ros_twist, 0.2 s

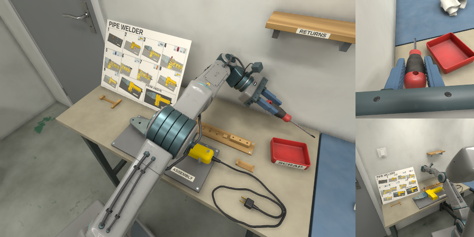R 753 -119 101, 17 -89 -43, -98 -13 -12, 31. Camera 192 -193 567, 49 46 -74, 67 -74 -3

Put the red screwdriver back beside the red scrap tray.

twist: {linear: {x: 0.012, y: -0.008, z: -0.128}, angular: {x: -0.04, y: -0.02, z: 0.00}}
gripper: {position: 0.022}
